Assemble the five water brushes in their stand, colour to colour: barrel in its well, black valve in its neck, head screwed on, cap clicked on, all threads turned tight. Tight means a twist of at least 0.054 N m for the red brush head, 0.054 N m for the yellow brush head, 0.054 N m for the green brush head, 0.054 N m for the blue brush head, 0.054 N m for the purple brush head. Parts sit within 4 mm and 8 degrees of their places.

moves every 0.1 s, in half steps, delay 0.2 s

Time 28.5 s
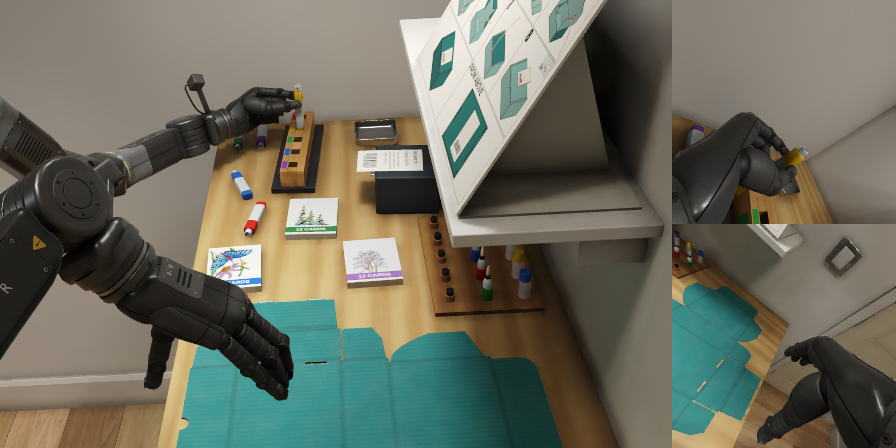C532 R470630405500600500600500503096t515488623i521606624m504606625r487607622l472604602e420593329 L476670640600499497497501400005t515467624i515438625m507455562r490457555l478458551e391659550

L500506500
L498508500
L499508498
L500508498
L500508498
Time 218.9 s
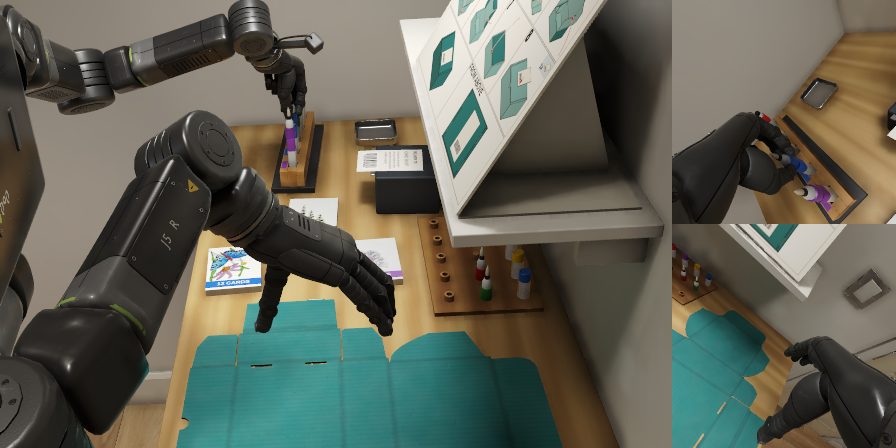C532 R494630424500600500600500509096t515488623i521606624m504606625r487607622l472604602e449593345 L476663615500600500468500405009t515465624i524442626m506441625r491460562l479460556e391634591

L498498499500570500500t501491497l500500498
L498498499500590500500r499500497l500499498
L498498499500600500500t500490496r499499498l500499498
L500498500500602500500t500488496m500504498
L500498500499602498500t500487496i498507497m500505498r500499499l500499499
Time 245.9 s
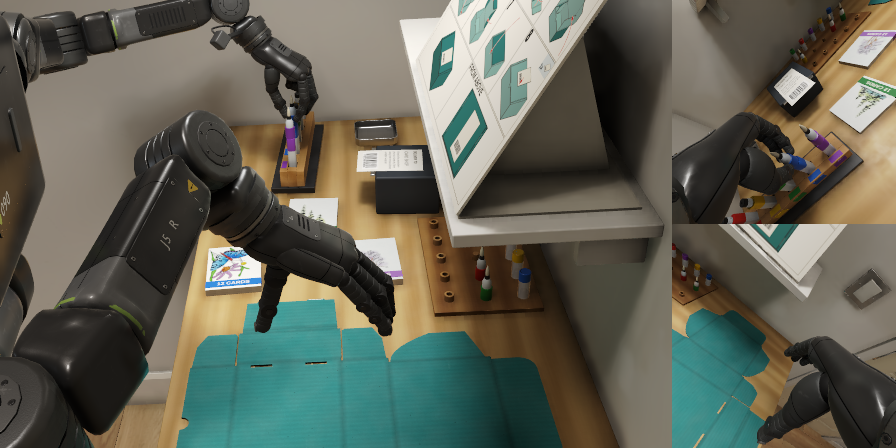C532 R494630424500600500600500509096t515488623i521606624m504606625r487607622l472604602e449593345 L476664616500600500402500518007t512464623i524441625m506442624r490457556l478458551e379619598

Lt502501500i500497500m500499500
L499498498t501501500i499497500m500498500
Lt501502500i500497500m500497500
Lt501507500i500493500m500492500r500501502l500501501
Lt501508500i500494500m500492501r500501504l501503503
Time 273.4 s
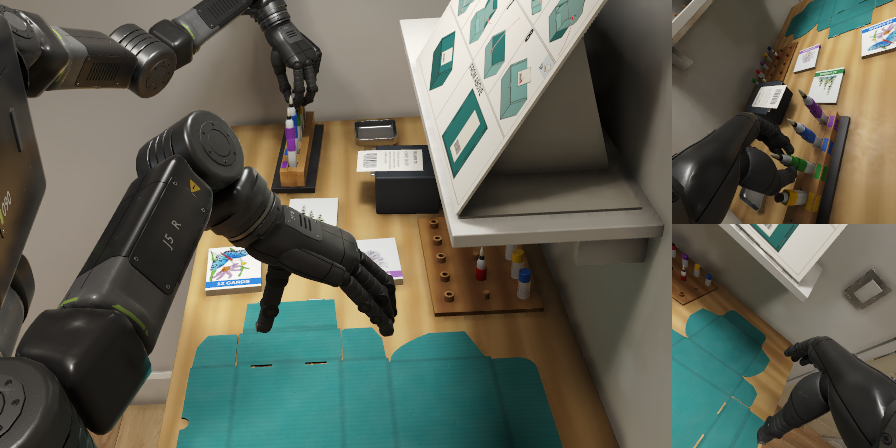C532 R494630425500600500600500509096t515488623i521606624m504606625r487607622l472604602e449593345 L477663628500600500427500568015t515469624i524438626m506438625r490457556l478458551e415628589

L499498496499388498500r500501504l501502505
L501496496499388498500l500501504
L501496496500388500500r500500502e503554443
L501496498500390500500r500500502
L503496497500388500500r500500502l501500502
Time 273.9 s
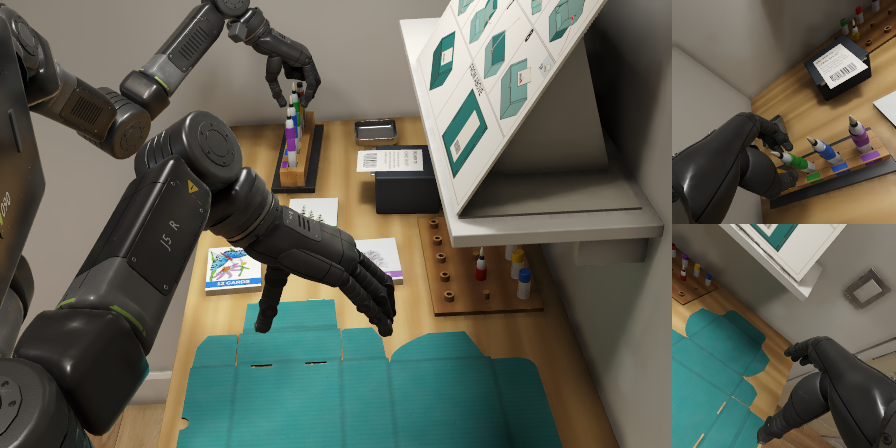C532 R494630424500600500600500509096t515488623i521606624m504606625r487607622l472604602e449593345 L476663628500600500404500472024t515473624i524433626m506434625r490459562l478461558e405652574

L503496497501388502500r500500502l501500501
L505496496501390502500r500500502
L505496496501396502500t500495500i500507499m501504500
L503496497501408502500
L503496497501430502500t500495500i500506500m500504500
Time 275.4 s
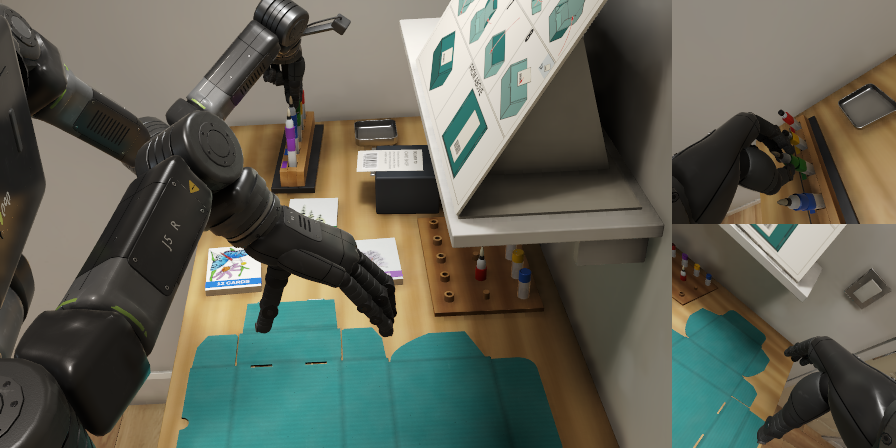C532 R494631424500600500600500509096t515488623i521606624m504606625r487607622l472604602e449593345 L477663627500600500511500401009t514465623i523440625m506442624r490460561l479460555e425653561

L498498501500554500500i498507498r500499497l500500498
L498498499500578500500
L498498499500594500500l500499498
L496498501500600500500t501490497i499509497r500499498
L496498501500602500500t501488496i499510497m500503499
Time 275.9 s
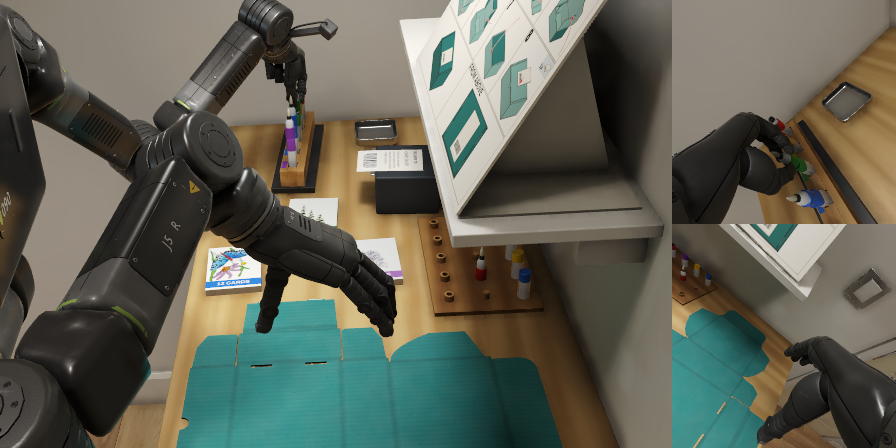C532 R494631424500600500600500509096t515488623i521606624m504606625r487607622l472604602e449593345 L477663627500600500470500405009t515465623i523439625m506442624r490459558l479460552e414656564

L498498501500602500500t501486495m500504498r499499499l500499499
L500498500499600498500t501485495i498510496m500505498r499498499
L500498500498602499500i498511496
L498498501500602500500t502485495r500499500e500450552
L498498501500602500500
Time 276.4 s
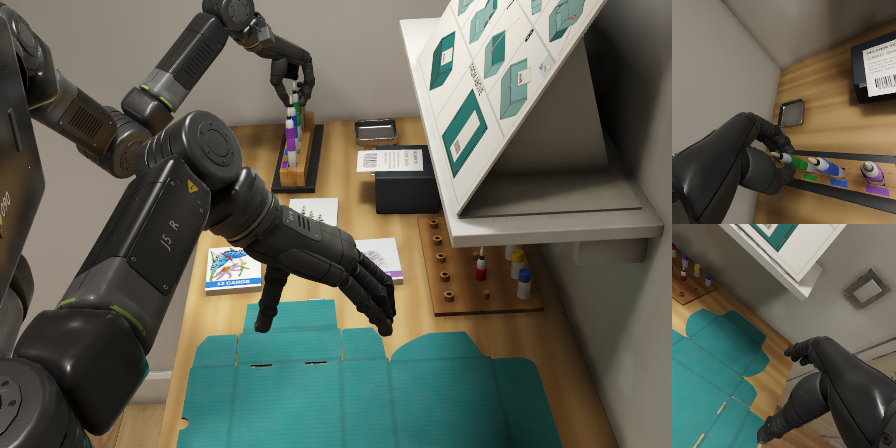C532 R494630424500600500600500509096t515488623i521606624m504606625r487607622l472604602e449593345 L476663628500600500406500465008t515464623i524440625m506443623r490457556l478458551e404650576

L500498500500602500500
L500496500500600500500
L500496500500600500500t501488496i498508497m500503499
L500498500499590498500t500495499i499503499m500501500
L500498500499574498500t500501500i500499500m500499500
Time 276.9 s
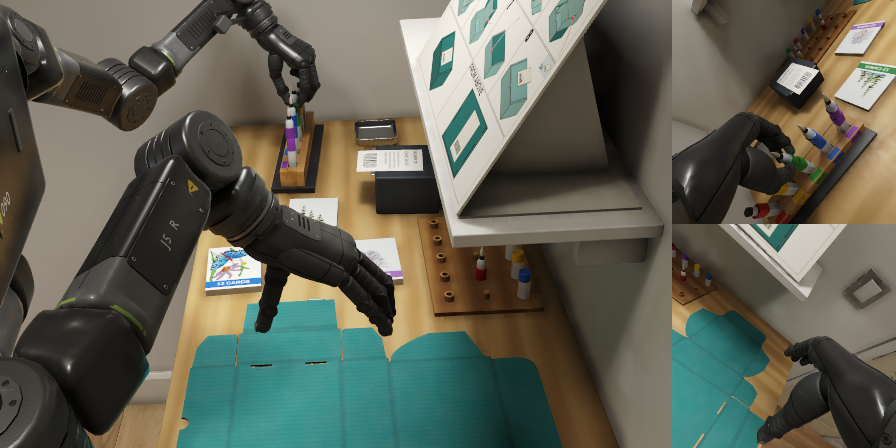C532 R494630424500600500600500509096t515488623i521606624m504606625r487607622l472604602e449593345 L477664628500600501416499554007t515464623i525441625m506443623r490457556l478458551e412631589

L498496499500534500500t500501500i500499500m500499500
L495496497500488500500t500502500i500499500m500498500
L495498497500452500500t500502500i500498500m500498500
L497498497500430500500t500504500i500495500m500495500r500501501l500500501e441580483
L499498496500412500500t500505500m500494501r500502503l500502504
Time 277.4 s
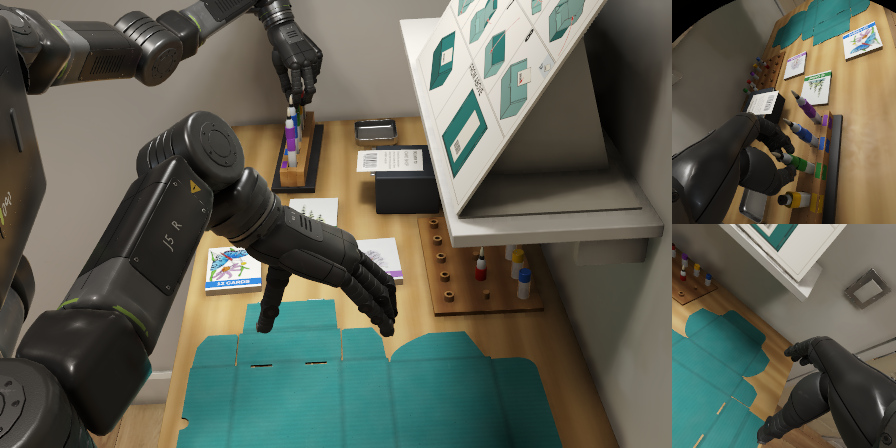C532 R494631424500600500600500509096t515488623i521606624m504606625r487607622l472604602e449593345 L476663628500600500436500577012t515467624i525438625m506441624r490457556l478458551e415626590

L499498496500398500500i499497500r500503505l501503504
L499496496500390500500m501497501r500502506l500501504e455584450
L499496496500388500500r500500504l501500502
L501496496500388500500r500500502l500500502
L501496498500388500500t500501500m500499500r500500502e510548445
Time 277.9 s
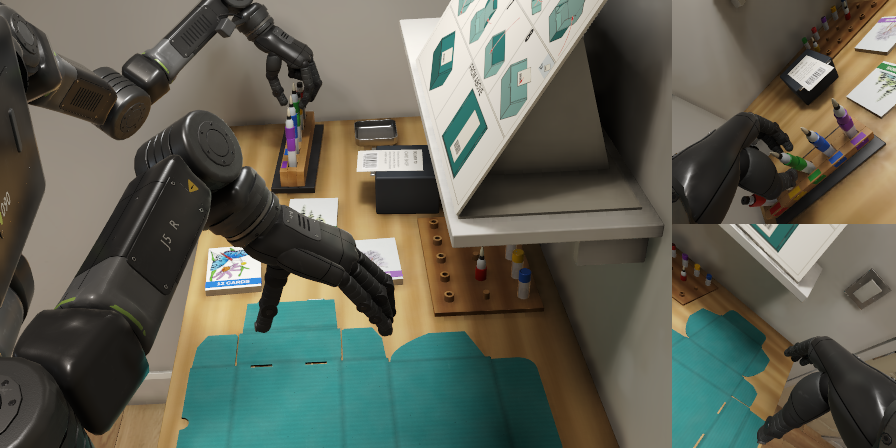C532 R494630424500600500600500509096t515488623i521606624m504606625r487607622l472604602e449593345 L476664628500600500401500511023t515472624i524434625m506434625r490460561l478461555e404644583

L503498497500390500500t500501501r500500502l500500502
L503498495500388500500r500500502
L505496496500390500500r500500502l501500502
L505496496501392502500t501498500i500502500m500502500l501500502
L503496497501400502500t501494500i500505500m500504500
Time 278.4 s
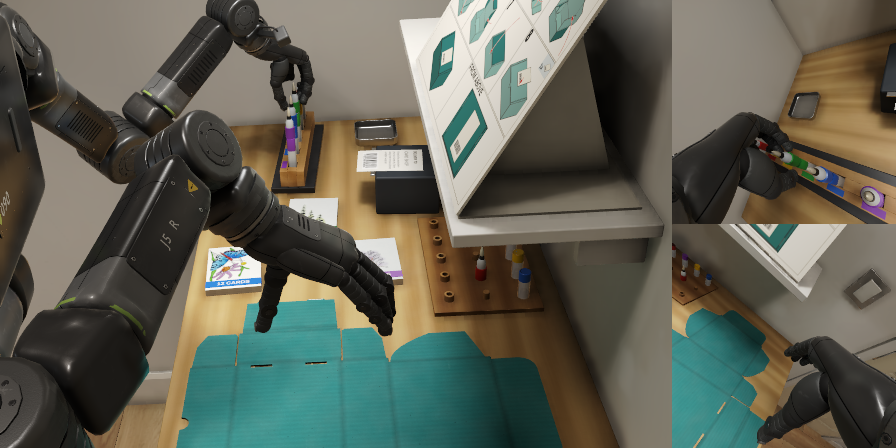C532 R494630424500600500600500509096t515488623i521606624m504606625r487607622l472604602e449593345 L476664628501600499438500422025t514473624i524434625m506433625r490460564l478461558e407655569

L503496497501416502500m500504500l500500501
L503496497501448502500t500495500i500505500m500504500
L501498498501480502500t500496500i500504500m500504500
Lt500498499i500501500m500501500
Lt501492498i499503499m500502499r500500499l500500499
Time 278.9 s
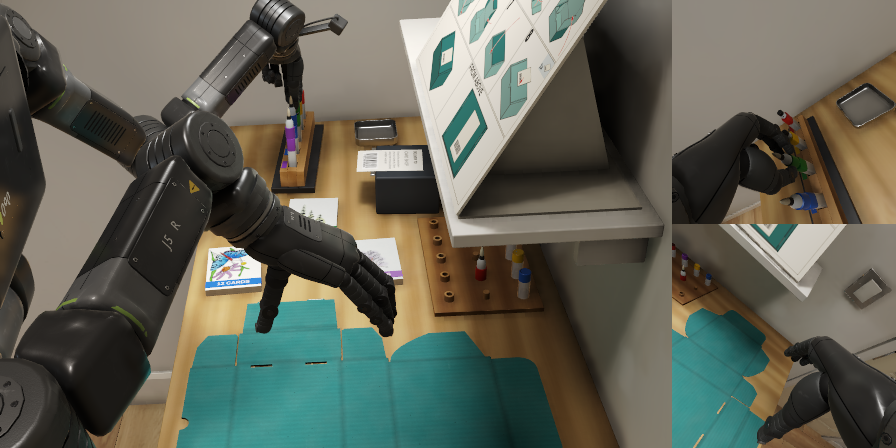C532 R494631424500600500600500509096t515488623i521606624m504606625r487607622l472604602e449593345 L477663627501600500510500401015t515468625i524439625m506437625r490460566l479461560e423653562

Lt501492497r500500497l501500497
L500498500500514500500i499504499
L500498500500540500500t500492498i499506498m500503499r500500497l501499497
L498498499500568500500t501491497i499508497m500504498r500500497l501500498
L498498499500588500500t501489497m500505498l500500498
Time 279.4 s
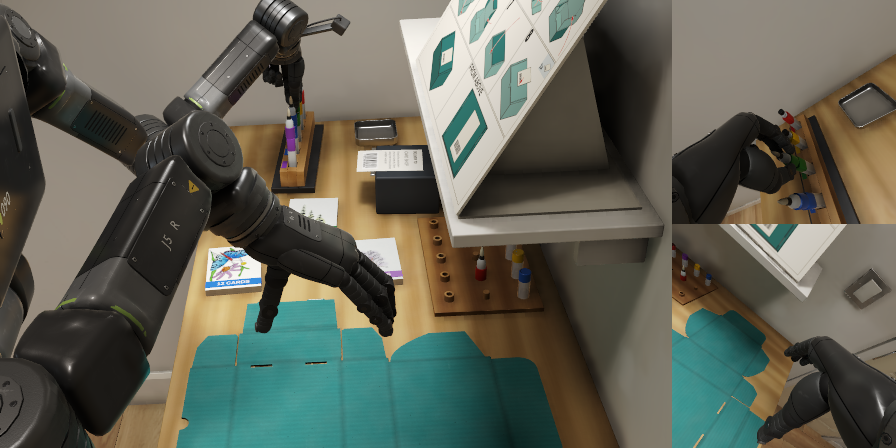C532 R494631424500600500600500509096t515488623i521606624m504606625r487607622l472604602e449593345 L477663627500600500509500400010t515465624i524439626m506439625r490460564l479461557e422654563

L496498499500598500500t501487496i498509497m499505498r500500497l500500498
L498496501500600500500t502485495m499505498l500500498
L498496501500602500500t502483494i498510497m500506498r500499497l500499498
L498498501499602498500l500499498
L498498501499602498500i498511496r500499498l500499498
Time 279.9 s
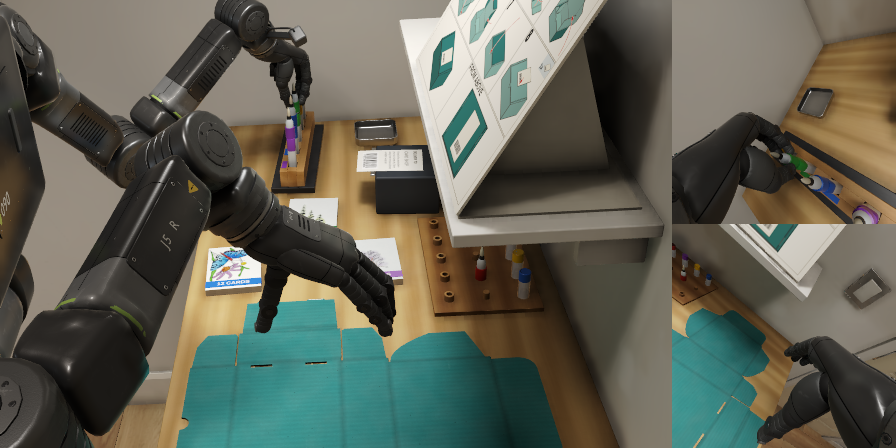C532 R494630424500600500600500509096t515488623i521606624m504606625r487607622l472604602e449593345 L476664627499600500438500422008t515464624i524440625m506441624r490460560l479460554e408656569

L500498500498602501500
L500498500498602501500t501485495r499499499l500499499
L500498500498600501500
L500498500499602498500i498509497m499504498r500499499e543428542
L499498498499600498500t501486495r500499499
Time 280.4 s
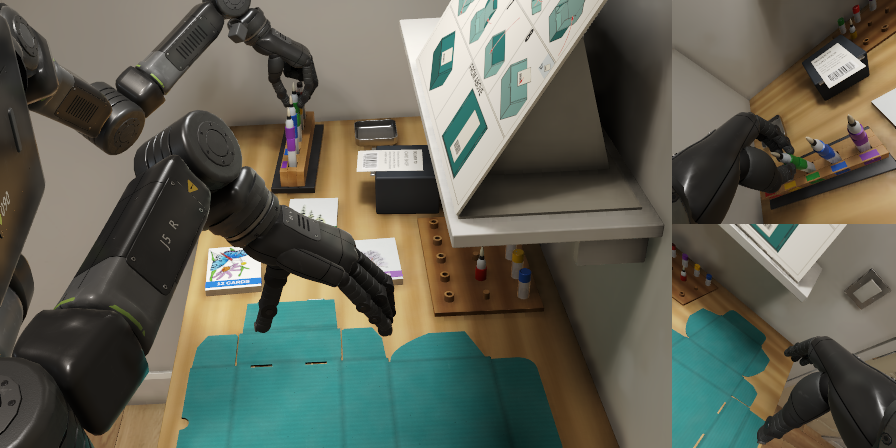C532 R494630424500600500600500509096t515488623i521606624m504606625r487607622l472604602e449593345 L476664628499600500401499511008t515464624i524440625m506442624r490459557l478459551e404641584

L499496498500596500500t501492497i499505498m500502499
L500496500500584500500t500499500i500501500m501500500r500500501
L500496500500554500500t500501500i500499500m501499500r500501501
L498496499500510500500t500502500i500499500m500499500
L498498499502470499500t500502500i500498500m500498500
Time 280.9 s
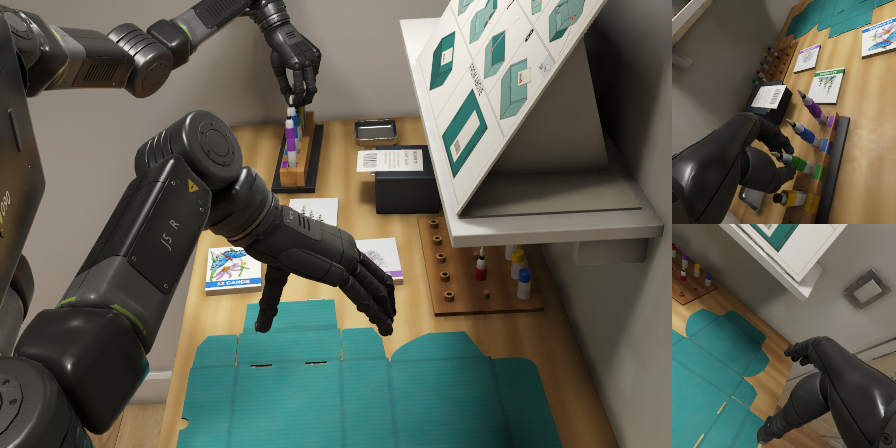C532 R494630424500600500600500509096t515488623i521606624m504606625r487607622l472604602e449593345 L477664628500600500436500577009t515465624i524439625m506441624r490458556l478458551e417623590

L498498499502442499500t500502500i500498500m500497500
L497498497500422500500t500506500i500494500m500493500r500501502l500501501
L499498496500404500500i500496500m500495501r500500504l501502505e433588469
L499496496499392498500r500501504l500501503
L499496496499390498500m500499501r500499505l501502503
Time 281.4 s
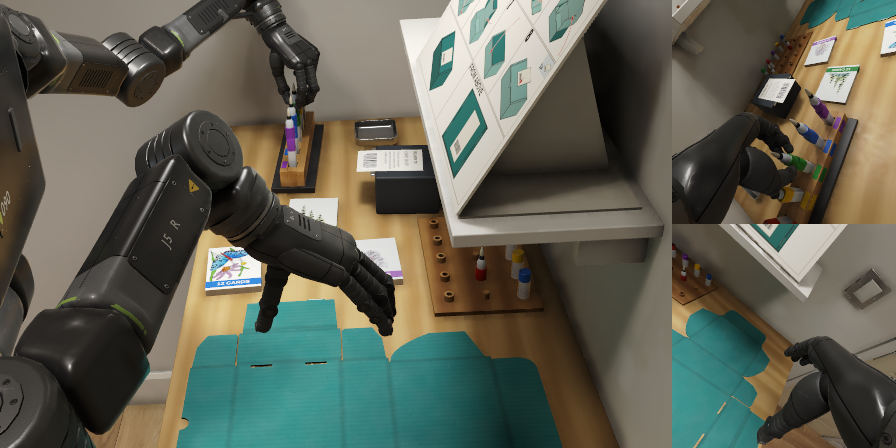C532 R494630425500600500600500509096t515488623i521606624m504606625r487607622l472604602e449593345 L476664628500600500418499557017t515469624i524436625m506437624r490459557l478458551e410631589

L499496496500388500500l500501504e475566449
L501498496500388500500r500499503
L503496495500388500500r500500502
L503496495500390500500l501500502
L505498496500388500500r500501501
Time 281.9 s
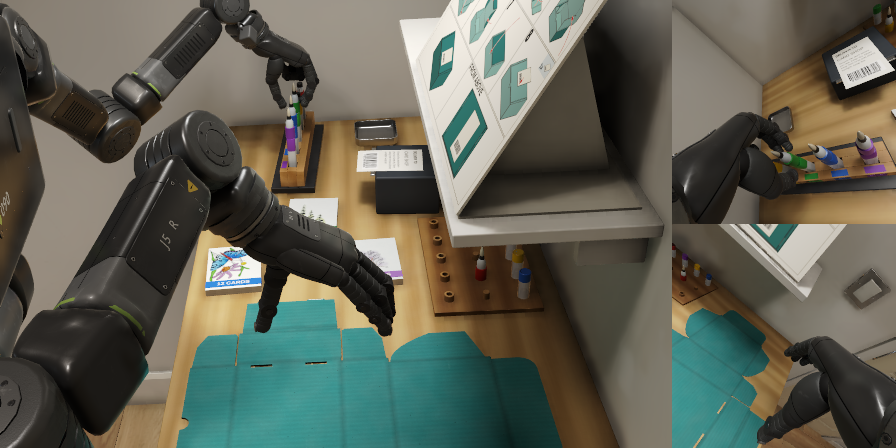C532 R494630424500600500600500509096t515488623i521606624m504606625r487607622l472604602e449593345 L476664628500600500411500454024t515473624i524433625m506433625r490458564l478461558e401652575

L505498496500388500500
L505496496501394502500t500496500i500505500m500505500r500501501
L503496497501406502500
L503496497501432502500t500496500i500505500m500505500
L501496498501464502500t500496500i500505500m500505500
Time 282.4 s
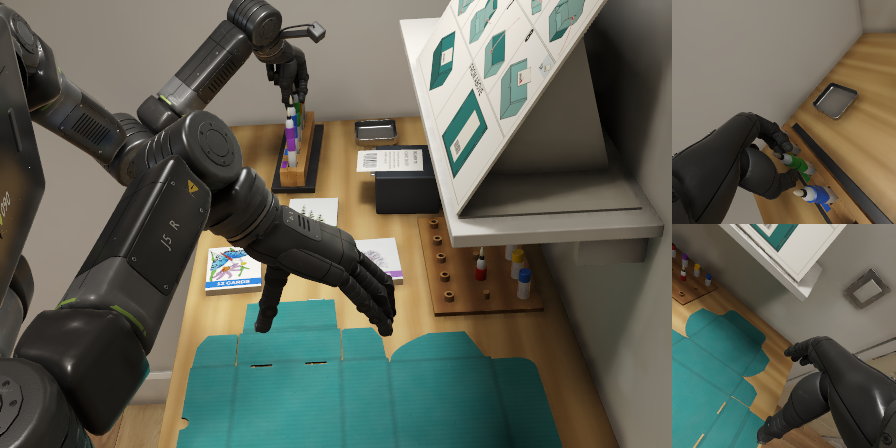C532 R494630424500600500600500509096t515488623i521606624m504606625r487607622l472604602e449593345 L476664628501600500480500402023t515472624i524434625m506434625r490459566l479461560e413655567

hold
Li500501500m500501500
Lt501494498i499503499m500503498r500500499l500500499
L499498498500504500500t501487496i499506498m500506497r500500497l500500497
L499498498500526500500t502483494i499509497m499508496
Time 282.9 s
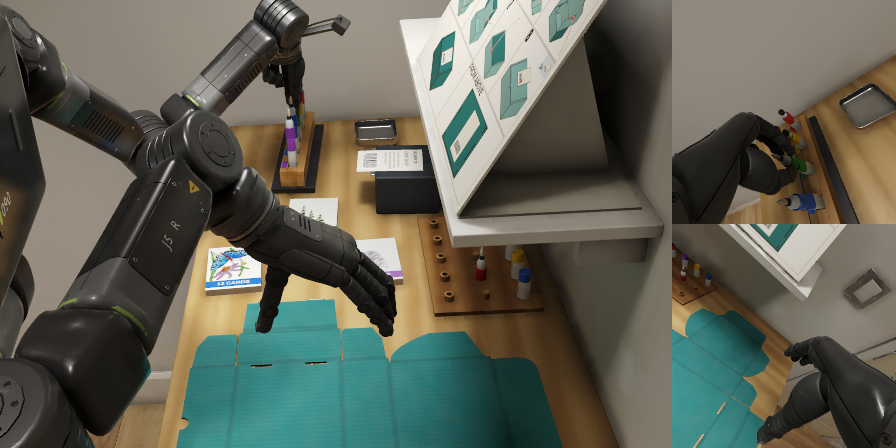C532 R494630424500600500600500509096t515488623i521606624m504606625r487607622l472604602e449593345 L477663627500600501512501401012t515468624i524440626m506441626r490460566l479461560e421653565

L500498500498554501500t501484494m499508496r500500497l501500497
L498498501498578501500t501483494i498510496m499509496r500500497l501499497
L496498501500594500500
L496498499499600498500m500508497r500500497l500500498
L498498499499602498500i498509497r500500497l500500498
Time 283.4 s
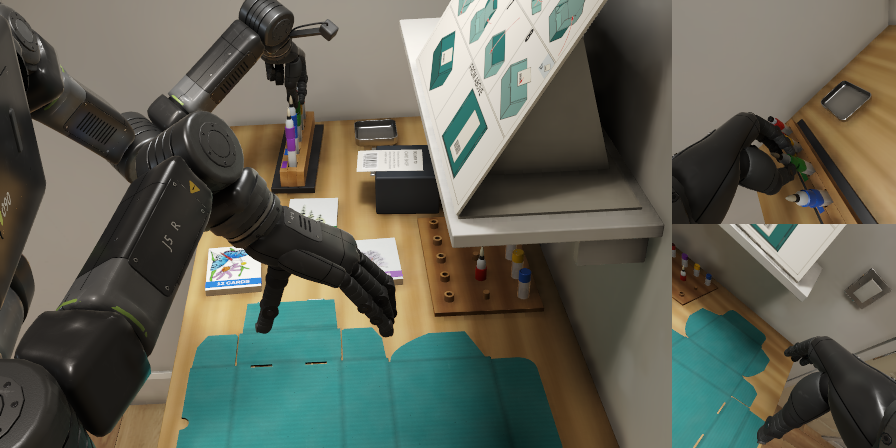C532 R494631424500600500600500509096t515488623i521606624m504606625r487607622l472604602e449593345 L477664628499600500469500405008t515465624i524442625m505442624r490460561l479460555e410655569

L498498501499602498500
L498498501500600500500t501485495m500507497r500499498l500499498
L500498500500600500500
L500498500500602500500t500486495i498508497m500506497r499499498
L498498501498602499500t500487496m500506498r499499499l500499499e523442543
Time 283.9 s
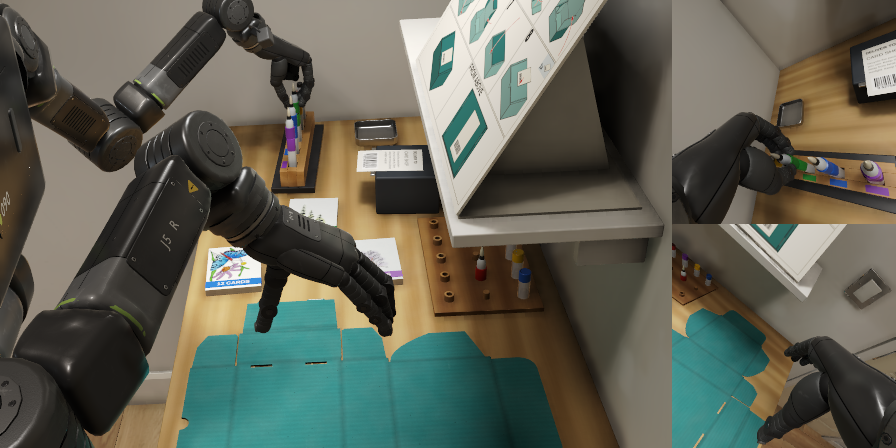C532 R494630424500600500600500509096t515488623i521606624m504606625r487607622l472604602e449593345 L476664628499600501406500466008t515465624i524442625m506443625r491459558l479460552e400648579

L498498501498602499500m500505498
L500498500500602500500i499507498r500498499
L500498500500602500500t500490497i499506498m500504498r500499499
L499498498500590500500t500496499i500502499m500502499
L498496499500574500500t500501500i499500500m500499500r500501501
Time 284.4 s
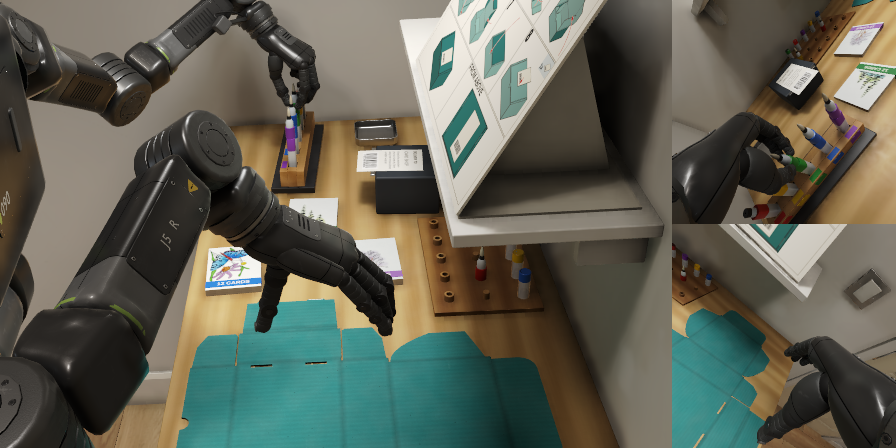C532 R494630424500600500600500509096t515488623i521606624m504606625r487607622l472604602e449593345 L477664628500600500416500554008t515466624i524441625m506442625r490458556l478459551e410630590

L498496499502532499500t500501500i500499500m500499500
L498496499502488499500t500502500i500498500m500498500
L498498499500452500500t500502500i500498500m500498500
L498498499500432500500t500505500i500494500m500494500r500500501l500501501
L497498497500412500500m500493500r500500503l500501504e428582479
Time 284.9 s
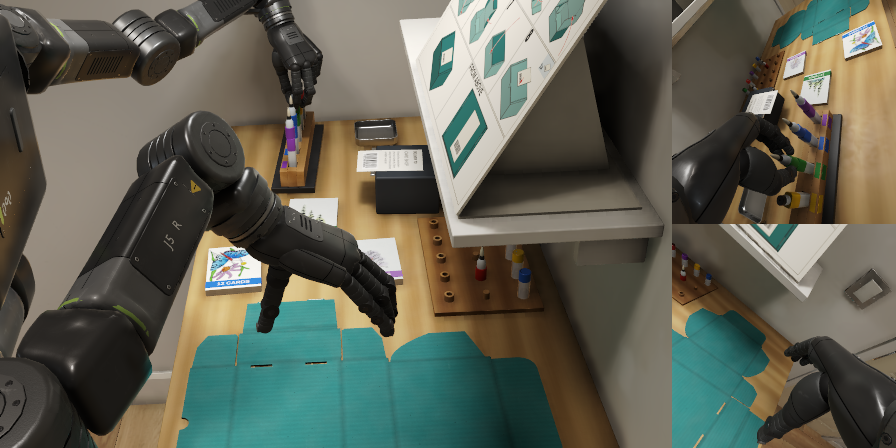C532 R494631424500600500600500509096t515488623i521606624m504606625r487607622l472604602e449593345 L477664628500600500439500579013t515468624i524440625m506441625r490459557l478459551e417622591

L499498496500396500500r500501504l500501503
L499498496499390498500i500498500l501501506
L501496496499390498500r500502504e462570455
L501496496500388500500l501501504
L501496496500388500500r500500502l500500502
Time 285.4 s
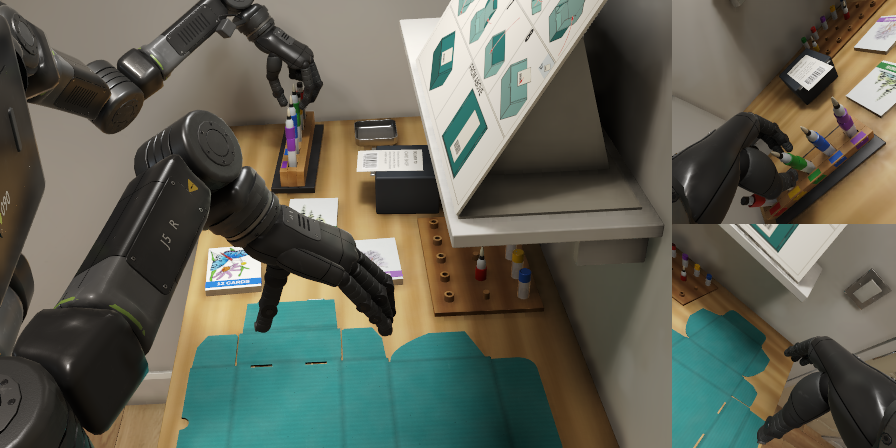C532 R494630424500600500600500509096t515488623i521606624m504606625r487607622l472604602e449593345 L476664628500600500401500512024t515473624i524434625m506433625r490459561l478460555e400641585

L503496497500388500500r500500502l500500501e525538456
L503498495500388500500
L505498496500388500500r500500502
L503498497501388502500t500498500i500502500m501502500r500499501
L503496497501402502500t500496500i500505500m501504500
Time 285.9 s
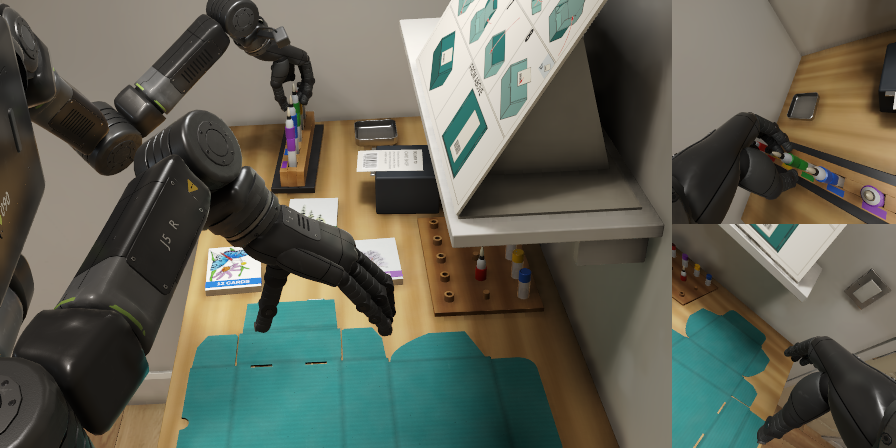C532 R494630424500600500600500509096t515488623i521606624m504606625r487607622l472604602e449593345 L476664628501600500436500423025t515473624i524433625m506433625r490461565l479461559e402653573

L503496497501416502500t500496500m500504500
L503498497501448502500t500496500i500505500m500505500
Lt500497500i500505500m500505500
L499498498t500496500m500504500
Lt500498500i500502500m500501500
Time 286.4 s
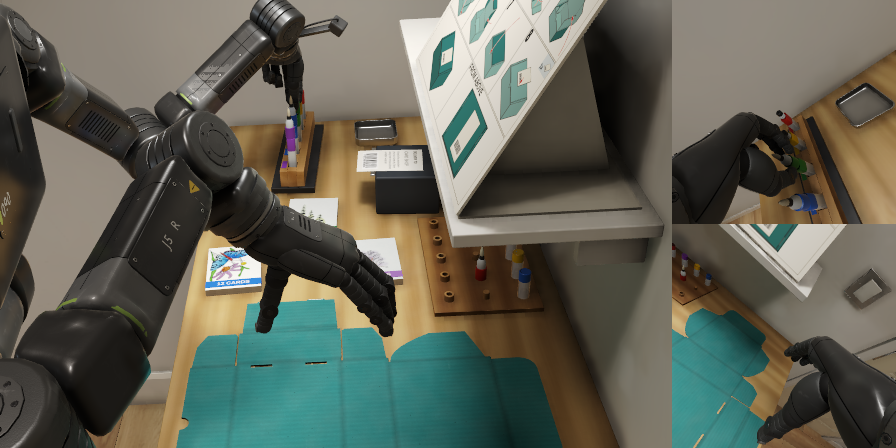C532 R494631424500600500600500509096t515488623i521606624m504606625r487607622l472604602e449593345 L477664628501600501511501401014t515468624i524439625m506438625r490460566l479461559e419652567

Lt501492497i499504498m500503498r500500498l500500499
Lt502486495i499507497m499505497r500500497l500500497
L499498498498520501500t502485495m499506497l501500497
L499498498498548501500i499508497r500500497
L498498499500574500500t501486495i498508497r500500497l501499498
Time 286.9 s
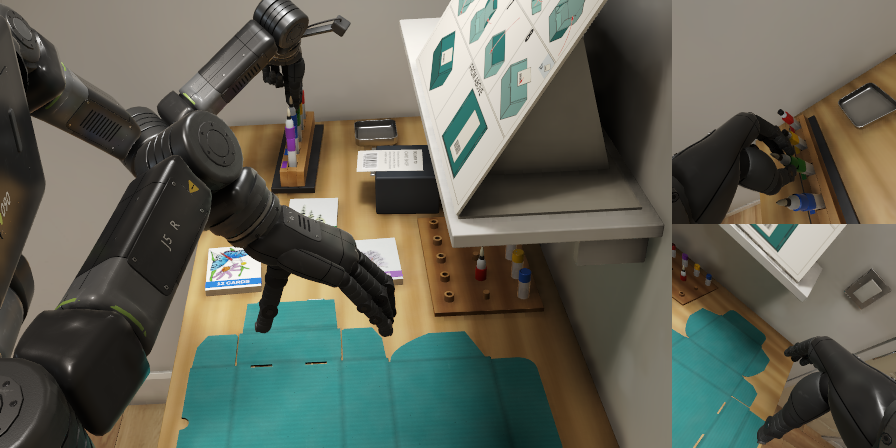C532 R494631424500600500600500509096t515488623i521606624m504606625r487607622l472604602e449593345 L477664628500600501511501401009t515466624i524441625m506441624r490460564l479461558e419652567

L496498499500592500500t501485495i498509497m500507498l500500498
L496498501499600498500t501484494i498509497r500500497l500500498
L498496501499600498500m500507497l500500498
L498498501499600498500r500499497l500499498
L498498501500600500500
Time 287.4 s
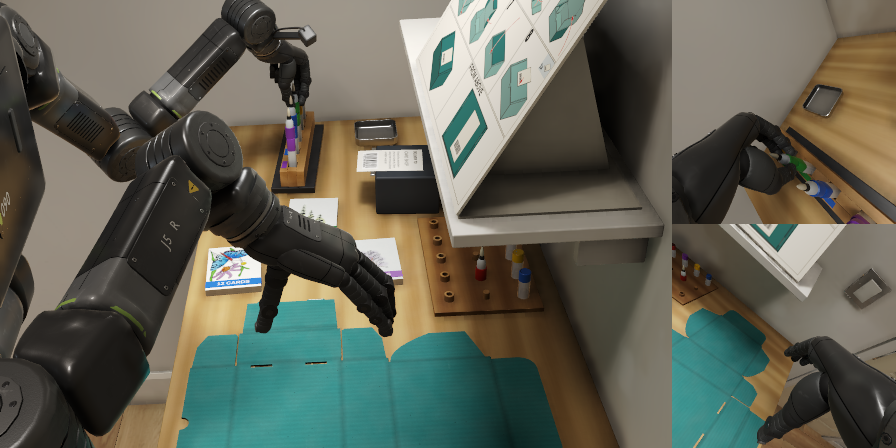C532 R494630424500600500600500509096t515488623i521606624m504606625r487607622l472604602e449593345 L476664627499600500448500415008t516465623i524441625m506442625r491460560l479460555e405654572

L498498501500602500500
L500496500499602498500t500485495r499499499l500499498
L500498500499602498500
L500498500500602500500
L500498500498602501500r500499499
